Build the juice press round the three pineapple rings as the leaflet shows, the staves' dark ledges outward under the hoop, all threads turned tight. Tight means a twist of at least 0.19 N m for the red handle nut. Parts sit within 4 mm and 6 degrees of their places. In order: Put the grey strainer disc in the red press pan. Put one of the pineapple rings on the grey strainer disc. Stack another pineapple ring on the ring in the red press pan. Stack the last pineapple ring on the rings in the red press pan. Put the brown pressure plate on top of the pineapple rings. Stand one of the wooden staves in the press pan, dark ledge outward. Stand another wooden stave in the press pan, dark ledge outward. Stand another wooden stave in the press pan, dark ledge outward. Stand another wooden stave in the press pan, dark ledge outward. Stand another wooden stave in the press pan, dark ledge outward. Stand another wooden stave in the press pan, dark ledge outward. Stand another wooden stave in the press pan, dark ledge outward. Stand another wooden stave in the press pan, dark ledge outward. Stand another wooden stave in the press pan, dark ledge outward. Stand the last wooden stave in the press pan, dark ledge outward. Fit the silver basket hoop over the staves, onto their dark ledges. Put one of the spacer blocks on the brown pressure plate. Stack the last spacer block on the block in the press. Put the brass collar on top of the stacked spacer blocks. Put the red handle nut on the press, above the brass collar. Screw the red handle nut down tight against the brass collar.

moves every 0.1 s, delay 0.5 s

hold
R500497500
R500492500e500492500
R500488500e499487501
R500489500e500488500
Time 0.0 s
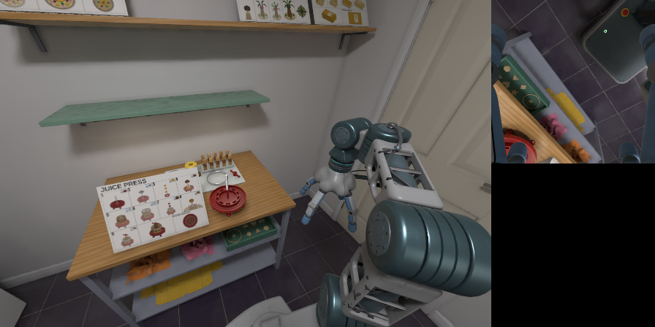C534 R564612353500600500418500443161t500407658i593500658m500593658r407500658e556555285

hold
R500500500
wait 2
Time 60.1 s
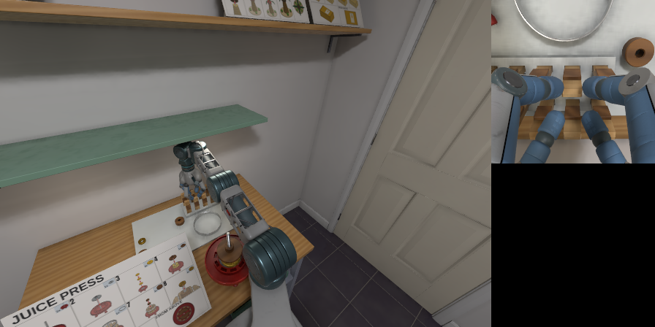C534 R431662419500600500402500520034t500474657i526500658m500527658r474500657e478605370

hold
hold
Rt500505500i495500500m500495500r504500500
hold
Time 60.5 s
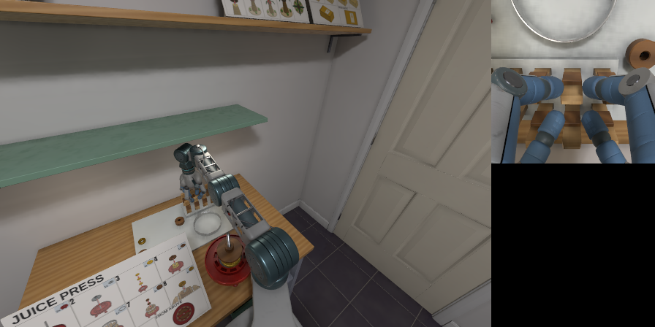C534 R430668420500600500402500519034t500474657i526500658m500527658r474500657e479613371

Rt500505500i495500500m500495500r504500500
Rt500505500i495500500m500494500r504500500
Rt500505500i495500500m500495500r504500500
Rt500505500i494500500m500494500r504500500
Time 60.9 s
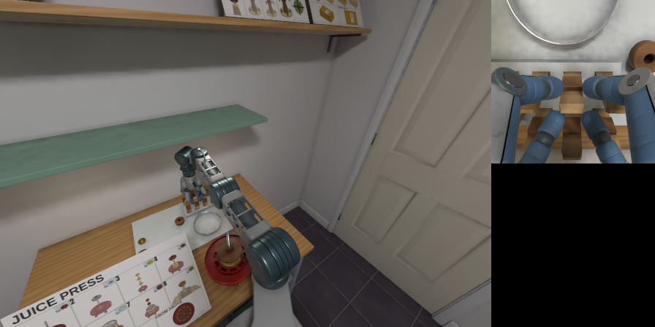C534 R430670420500600500402500519032t500475657i525500658m500526658r475500657e479614371

Ri494500500m500494500r499500500
Rt500504498i492500496m500492496r507500497
Rt500509495i485500491m500485491r516500492
Rt500513492i479500486m500479486r523500487
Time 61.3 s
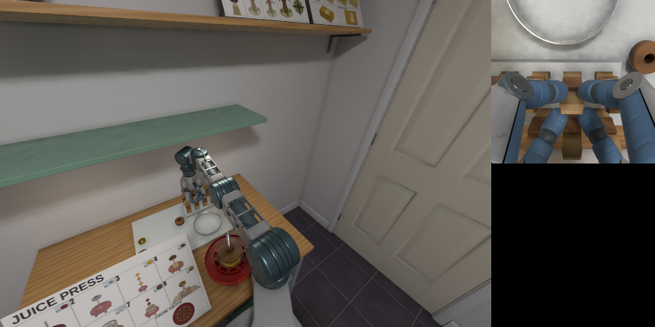C534 R430670420500600500402500519020t500481658i520500658m500520658r479500657e479614371

R500499500i480500488m500480488r520500489
R500492500
R500485499499500500500t500511494i481500489r518500490
R502482497496500499500
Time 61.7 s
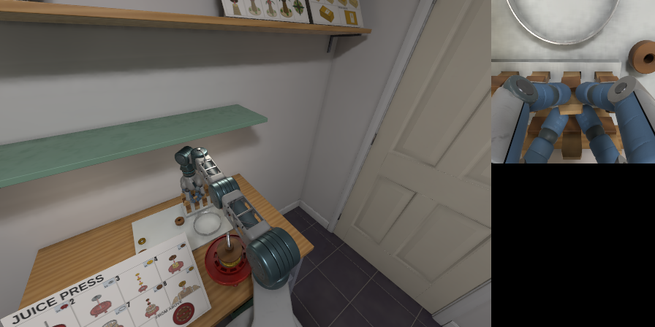C534 R430670419500600500402500519014t500484657i516500658m500516658r481500657e479614371

R505485492493501497500
R513492479490502495500
R520498466488503494500
R524503460490503496500
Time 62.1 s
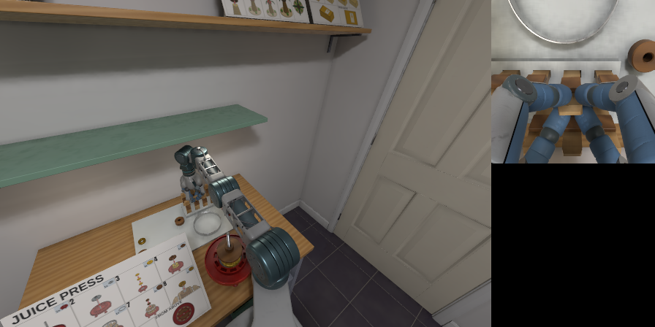C534 R430667419500600500402500519012t500485656i516500657m500516657r482500656e479610370

R523506458494502499500
R524503456497502501500
R523496453498503502500e541487474
R522490451500503503500
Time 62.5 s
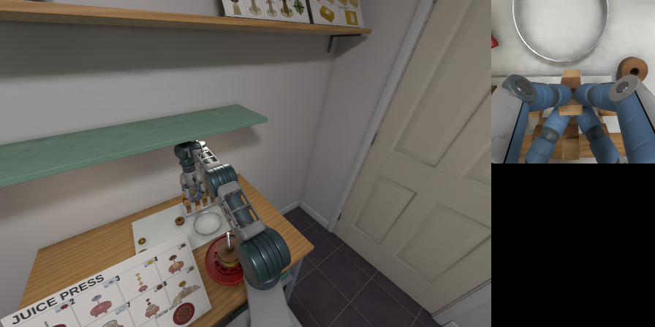C534 R436663411506599486403509521012t500485656i516500657m500516657r482500656e478594368

R522485451501502503500
R523482450501502503500
R522484449501502503500
R521486448501503503500
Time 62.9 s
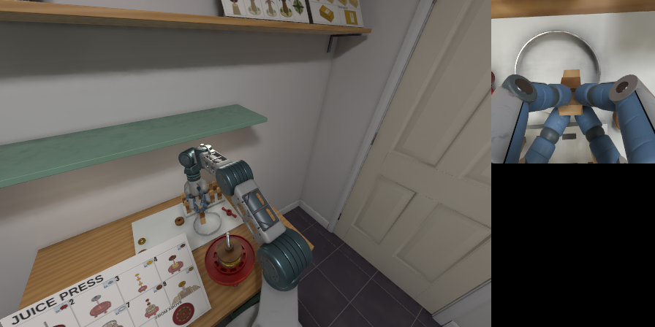C534 R445663392505598481404510524012t500485656i516500657m500516657r482500656e494588359

R520486447502503504500
R519486447502504503500
R519487447502505501500
R521489450503506500500e527471453
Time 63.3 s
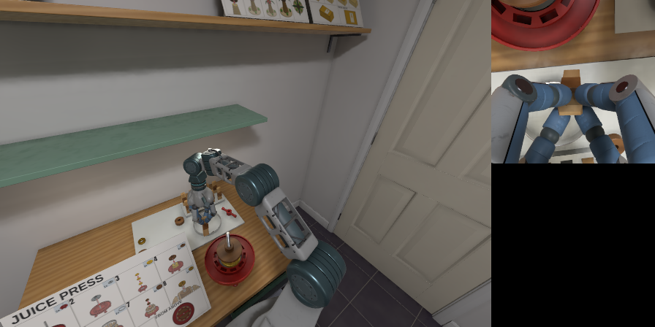C534 R454657374501599484404505527012t500485656i516500657m500516657r482500656e507582346

R524492453504507498500e528470460
R526497463504507497500e527476471
R527502476503506497500e523484481
R528507488503504497500e519489490
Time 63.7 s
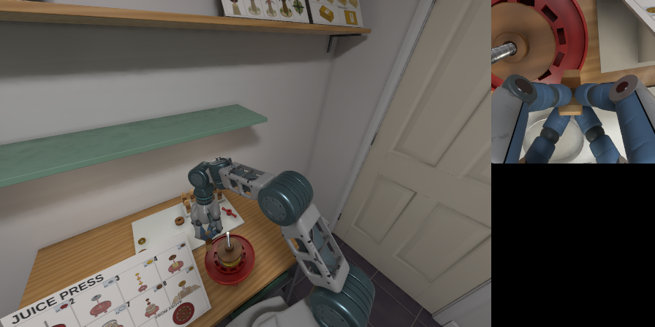C534 R464651349495599488406500534012t500485656i516500657m500516657r482500656e524570318

R529511497503503497500e516492496
R525513505502502497500e511495500
R520511509502501498500e507497503
R512507507
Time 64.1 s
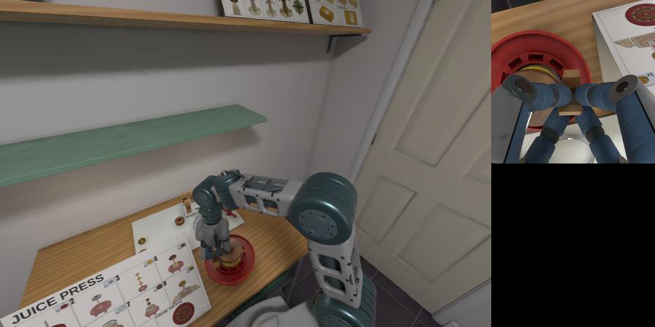C534 R475649333496600495410499543012t500485656i516500657m500516657r482500656e537559304

R505503503
hold
hold
R498502500501503499500
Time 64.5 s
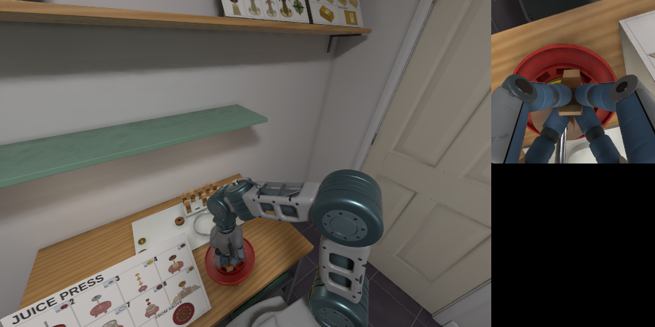C534 R486654335499600499411500546012t500485656i516500657m500516657r482500656e542557303

R497503500501505499500
R498503500501504499500
R499503500e499499505
R500505499
